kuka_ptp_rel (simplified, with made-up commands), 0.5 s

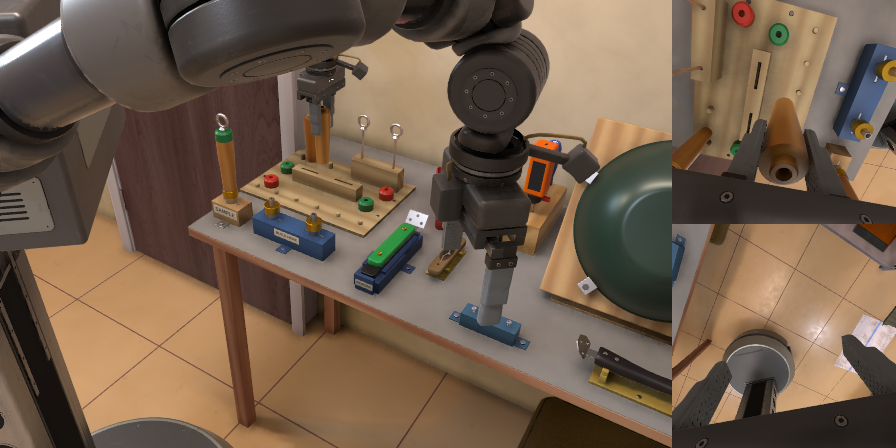R joints 126 35 -127 97 -72 27 147, 543 -325 369, 0 0 -100, 0 -100 0, 110. L joints 100 54 -115 105 -73 1 -82, 482 406 195, 0 0 -100, -66 -75 -1, 35. Torso joints 766. Base. Camera 337 -793 771, 12 81 -57, 99 -14 0

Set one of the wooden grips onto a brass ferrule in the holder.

R: PTP_REL {A1 -0.09, A2 0.02, A3 0.00, A4 0.06, A5 0.06, A6 -0.10, A7 0.06}
L: PTP_REL {A1 6.28, A2 -12.11, A3 -1.90, A4 13.96, A5 2.03, A6 1.80, A7 24.83}
L: GRIP(25.0)
SET_torso({t1 0.9})
